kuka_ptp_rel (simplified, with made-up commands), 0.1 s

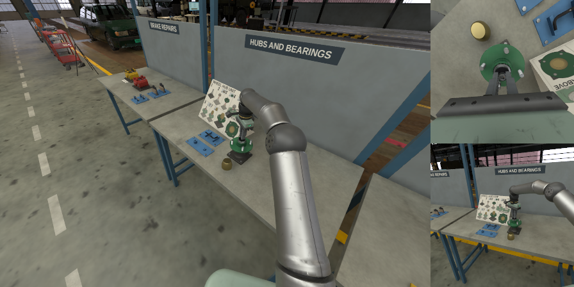R joints -10 55 14 49 -12 77 81, 706 186 151, 0 0 -100, 87 49 0, 15. Torso joints 539. Camera 14 170 698, 73 17 -66, 23 -97 0

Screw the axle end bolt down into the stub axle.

PTP_REL {A1 -0.99, A2 -0.14, A3 -2.33, A4 0.01, A5 1.96, A6 -0.15, A7 10.71}
GRIP(0.0)
